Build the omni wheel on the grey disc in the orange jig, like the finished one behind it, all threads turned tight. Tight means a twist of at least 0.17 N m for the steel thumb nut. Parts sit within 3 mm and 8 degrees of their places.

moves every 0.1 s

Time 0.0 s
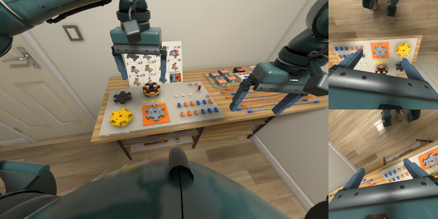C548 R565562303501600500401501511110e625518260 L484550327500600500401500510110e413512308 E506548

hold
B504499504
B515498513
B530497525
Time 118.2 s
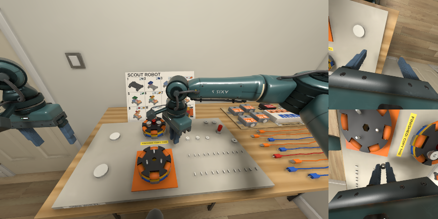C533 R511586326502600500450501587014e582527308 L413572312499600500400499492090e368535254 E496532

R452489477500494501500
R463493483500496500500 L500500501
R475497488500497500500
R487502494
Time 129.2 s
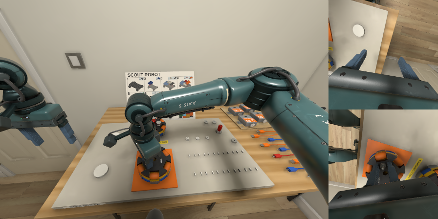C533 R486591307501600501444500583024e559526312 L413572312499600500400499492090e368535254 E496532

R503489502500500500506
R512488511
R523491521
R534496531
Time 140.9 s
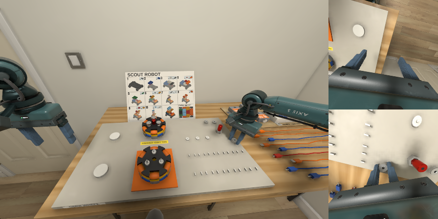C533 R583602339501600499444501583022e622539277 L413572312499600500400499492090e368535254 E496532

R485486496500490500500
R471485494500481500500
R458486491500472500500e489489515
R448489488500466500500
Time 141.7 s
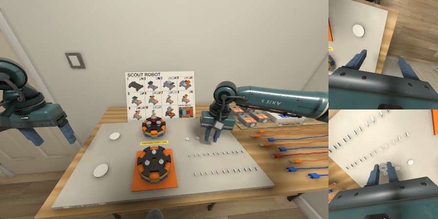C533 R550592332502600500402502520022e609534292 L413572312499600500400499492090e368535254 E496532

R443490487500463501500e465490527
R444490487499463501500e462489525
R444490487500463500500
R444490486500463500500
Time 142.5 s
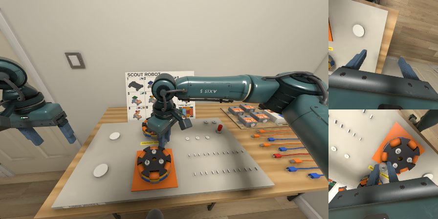C533 R498582320501600500445501416022e572528311 L413572312499600500400499492090e369535254 E496532

R468497492500478500500e470496504
R479500495500486501500
R490504498500493501500
R497505500
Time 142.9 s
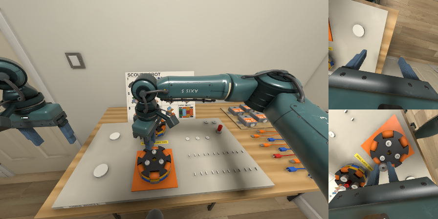C533 R488583318501600500467501406022e562528312 L413572312499600500400499492090e368535254 E496532

hold
R500501500500500500500
hold
hold
hold
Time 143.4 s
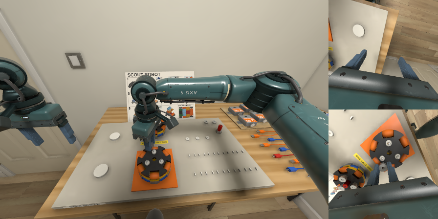C533 R488583318501600500467501406022e562528313 L413572312499600500400499492090e368535254 E496532

R504502499
R507504497
R507504497
R506503498
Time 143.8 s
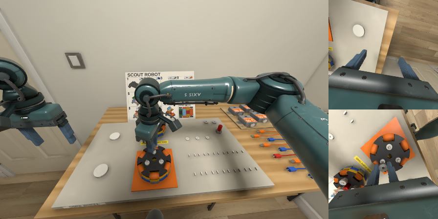C533 R491585317501600500467501406022e564529312 L413572312499600500400499492090e368535254 E496532

R503503500
R501504500
R500505500
R500505500
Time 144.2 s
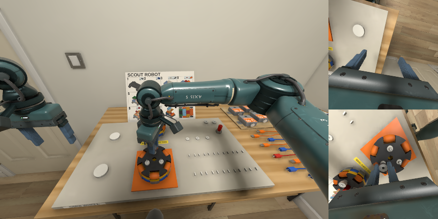C533 R491586317501600500467501406022e565530313 L413572312499600500400499492090e368535254 E496532

hold
hold
hold
hold
R500502500500504500500
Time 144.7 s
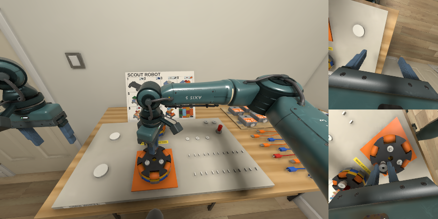C533 R491587317501600500466501406022e565530313 L413572312499600500400499492090e368535254 E496532

R500505500500510500500
R500504500500527500500
R499501500500544500500
R499500500500552500500
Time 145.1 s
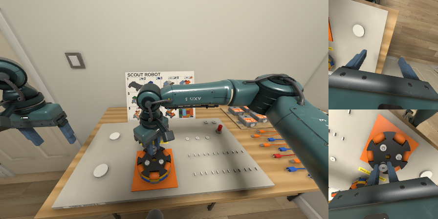C533 R491588317501600501426501432022e565530313 L413572312499600500400499492090e368535254 E496532

R499500500500554500500e499490498
R500500500500555500500
R500500500500556500500
R500500500500555500500
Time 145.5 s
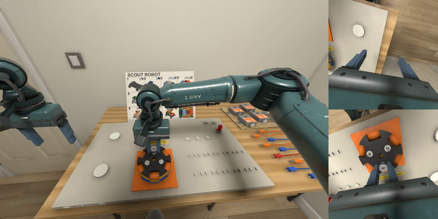C533 R491588317501600500400501509022e564526312 L413572312499600500400499492090e368535254 E496532

R500500500500555500500
R500501500500555500500e498489497
R500501500500555500500
R500501500500556500500
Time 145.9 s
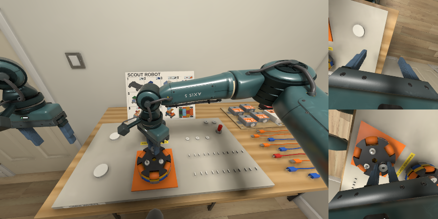C533 R491588317501600500439500579022e564522311 L413572312499600500400499492090e368535254 E496532

R500501500500556500500
R500501500500555500500
R500501500500555500500
R500501500500555500500e496487496
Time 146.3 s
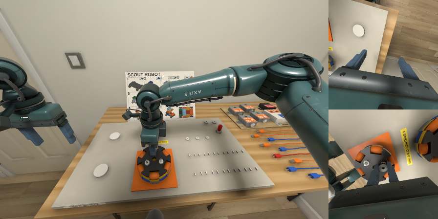C533 R491588317501600500507500600022e563519310 L413572312499600500400499492090e368535254 E496532

R500501501500555500500
R500501501500555500500
R500501501500556500500
R500501500500556500500
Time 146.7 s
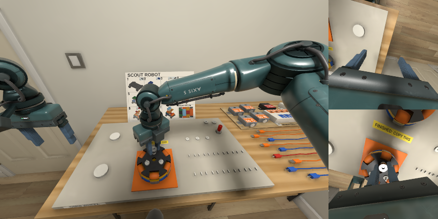C533 R491589317501600500585499553022e562514308 L413572312499600500400499492090e368535254 E496532

R501501500500555499500e494485493 L500500500
R501501500500555499500
R501501500500555500500
R501501500500555500500
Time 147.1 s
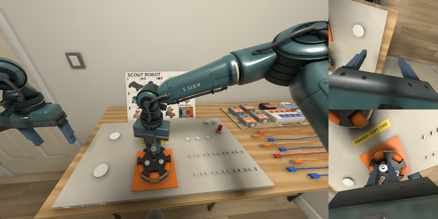C533 R491588317501600500596499473022e560507305 L413572312499600500400499492090e368535254 E496532

R501501500500554499500
R500501500500549499500
R501501500500542500500
R501501500500530500500
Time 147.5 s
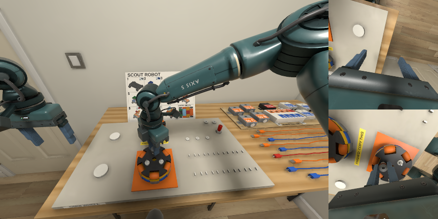C533 R491588317501600500557500418022e557502302 L413572312499600500400499492090e369535254 E496532

R501501500500518499500
R500501500500508499500
hold
R500501500500500500500
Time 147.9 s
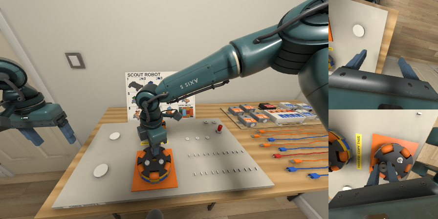C533 R491588317501600500547500412022e556501301 L413572312499600500400499492090e368535254 E496532

hold
R500501500500498500510
R500501500500487500508
R500500500500473500500
R500499500500458500500
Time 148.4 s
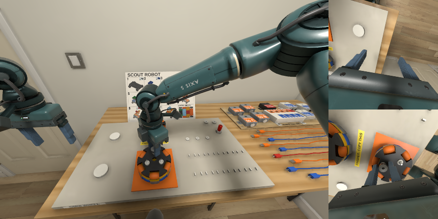C533 R492589317501600500564499423030e557502302 L413572312499600500400499492090e368535254 E496532

R500499500500448500500e506513508
R500500501500444500500
R499500501500443500500
R499500500500442500500
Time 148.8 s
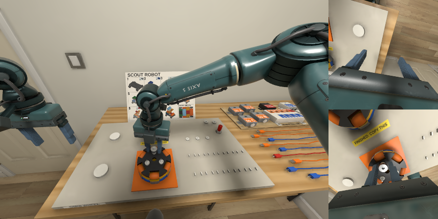C533 R491589317501600500599499483030e560509306 L413572312499600500400499492090e368535254 E496532

R500500500500442500500
R500500500500443500500e504511505
R500500500500443500500
R499499500500442500500
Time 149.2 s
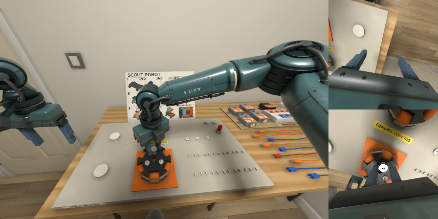C533 R491589317501600501569499572030e562514308 L413572312499600500400499492090e368535254 E496532

R500500500500442500500
R500500500500443500500
R500500500500443500500e502509503
R500500500500442500500
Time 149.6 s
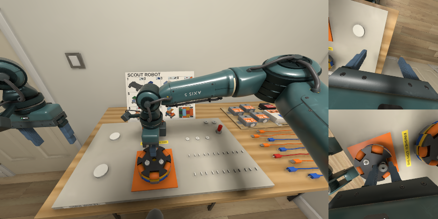C533 R491588317501600501490499599030e563520310 L413572312499600500400499492090e368535254 E496532

R500500499500442500500
R500500499500442500500
R500501500500443500500
R500500500500443500500e500507502
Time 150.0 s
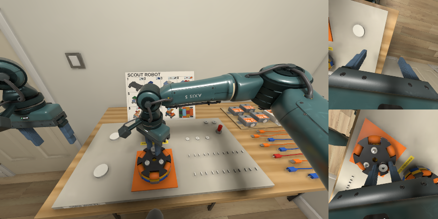C533 R491589317501600501417500556030e564525311 L413572312499600500400499492090e368535254 E496532

R500500500500443499500
R500500500500442500500
R500501500500442500500
R501500500500443500500e501506501
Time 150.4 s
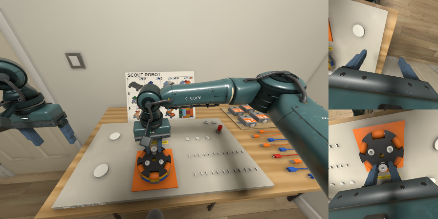C533 R491589317501600501404501473030e565529312 L413572312499600500400499492090e368535254 E496532

R500500500500443500500
R500499500500447500500
R501500500500455500500
R500500500500468500500
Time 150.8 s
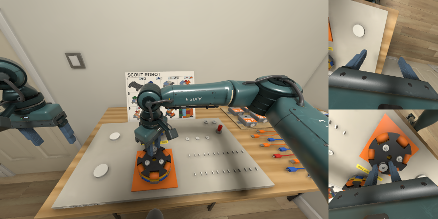C533 R491588317501600500450501413030e565531313 L413572312499600500400499492090e368535254 E496532

R500500500500482500485
R500500500500504500500
R500500500500524500500e499494499
R500500499500541499500
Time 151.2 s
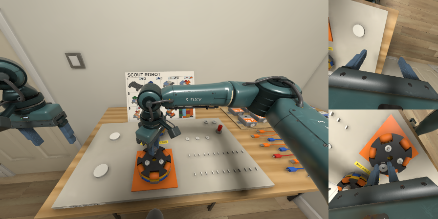C533 R491588317501600500449501414023e565531313 L413572312499600500400499492090e368535254 E496532

R500500500500552499500
R499500500500556500500
R499500500500557500490
R499501500500558500500e499490498
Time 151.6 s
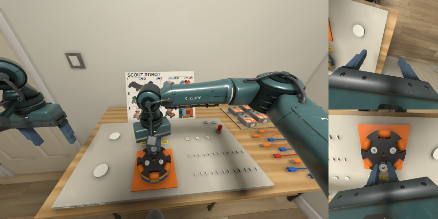C533 R491589317501600500402501478022e565528312 L413572312499600500400499492090e368535254 E496532

R499501500500558500500
R500501500500558500500
R500501500500557500500
R500501500500557500500e498489497
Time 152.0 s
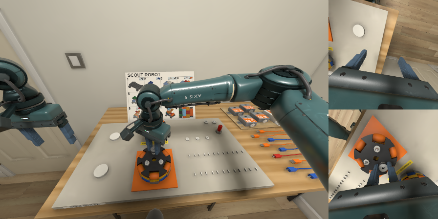C533 R491589317501600500420501560022e564524311 L413572312499600500400499492090e368535254 E496532

R500501501500558500500
R500501501500558499500
R500501501500558500500
R500501501500558500500
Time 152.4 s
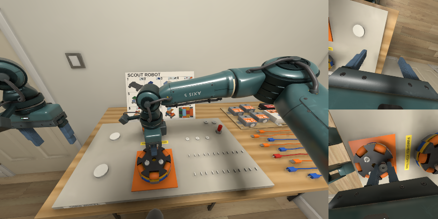C533 R491589317501600500495500600022e563520310 L413572312499600500400499492090e368535254 E496532

R500501501500557499500e496487495
R500501500500557499500
R500501500500558500500
R501501500501558500500
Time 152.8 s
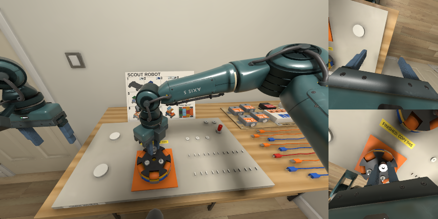C533 R491588317501600500565499576022e562514308 L413572312499600500400499492090e368535254 E496532

R501501501500558499500
R501501500500557500500
R501501500500557500500e493483492
R501501500500558499500
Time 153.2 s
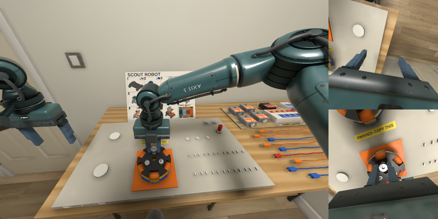C533 R491588317501600500600499500022e560508305 L413572312499600500400499492090e368535254 E496532

R501501500500557499500
R501501500500552499500
R501501500500546499500
R501501500500533499500
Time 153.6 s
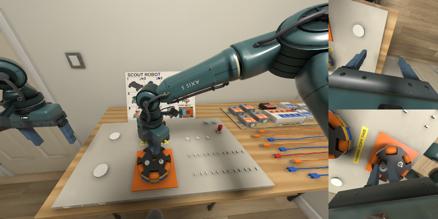C533 R491588317501600500563500422022e557502302 L413572312499600500400499492090e369535254 E496532

R501501500500519499500
R501501500500509500500
hold
hold
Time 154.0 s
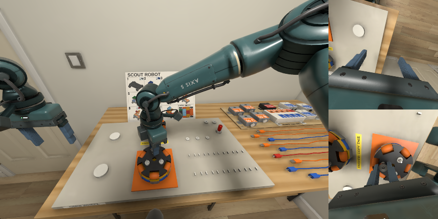C533 R492588317501600500547500412022e556501301 L413572312499600500400499492090e369535254 E496532

R500501500500487500510
R500501500500472500508
R500501500500457500500
R499499500500447500500
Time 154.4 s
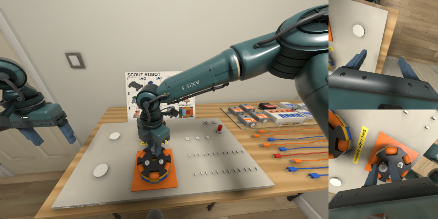C533 R492589317501600500576499436030e558504303 L413572312499600500400499492090e368535254 E496532

R499499501500443500500
R500500501500443500500
R500500500500443500500
R500500500500443500500e504511505
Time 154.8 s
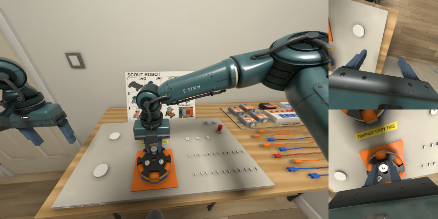C533 R491589317501600500599499516030e561511307 L413572312499600500400499492090e368535254 E496532

R500500500500442500500
R499500500500442500500
R499500500500442500500
R500500500500443500500
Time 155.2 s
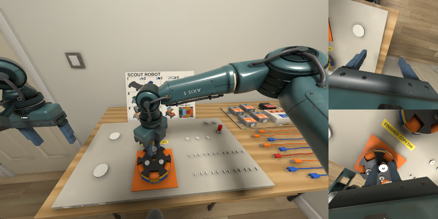C533 R491589317502600500551499586030e562517309 L413572312499600500400499492090e368535254 E496532

R500500500500443500500e503509503
R500500500500442500500
R499500500500442500500
R500500499499443500500
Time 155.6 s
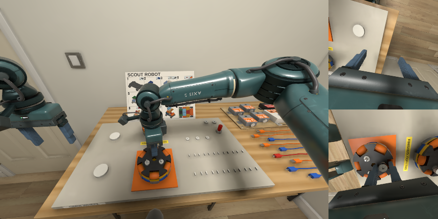C533 R491588317502600501468500595030e564521310 L413572312499600500400499492090e368535254 E496532

R500500499500443500500e502509503
R500500500500443500500
R500500500500442500500
R501500500500442500500e502506501
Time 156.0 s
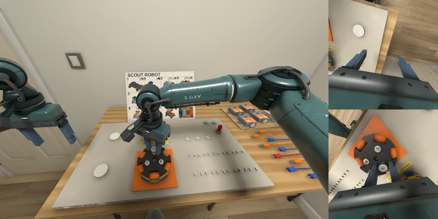C533 R491589317501600501412501547030e564526312 L413572312499600500400499492090e368535254 E496532

R501500500500442500500
R500500500500443500500
R500500500500443500500
R500500500500443500500
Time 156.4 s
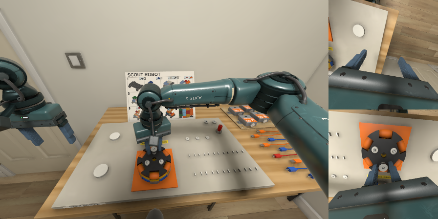C533 R491588317501600501412501453030e565529312 L413572312499600500400499492090e368535254 E496532

R500500500500447500500
R500500500500454499500e498503501
R500500500500468500500
R500500500500483500485
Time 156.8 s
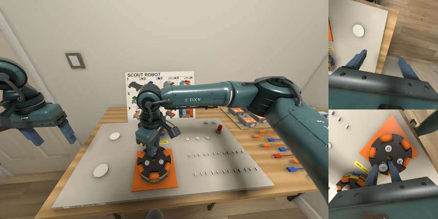C533 R491589317501600500456501410030e565531313 L413572312499600500400499492090e368535254 E496532

R500501500500504500500
R500500500500523500500
R500500500500541500500
R500500500500552500500e499491498
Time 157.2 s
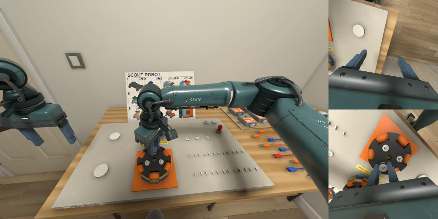C533 R491589317501600500442501418022e565531313 L413572312499600500400499492090e368535254 E496532

R499501500500557500500
R499501500500558500490
R499501500500557500500
R499501500500557500500
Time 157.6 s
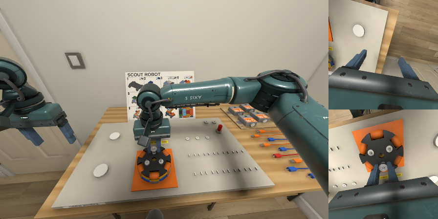C533 R491588317501600501400501500022e565527312 L413572312499600500400499492090e368535254 E496532

R500501500500558500500e498490498
R500501500500558500500
R500501500500558500500
R500501500500558500500
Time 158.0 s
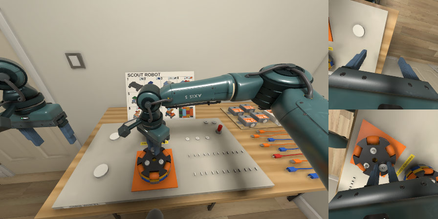C533 R491589317501600501435500576022e564524311 L413572312499600500400499492090e368535254 E496532

R500501500500557500500e497490497
R500501500500557500500
R500501501500558500500
R500501500500558500500e496488496
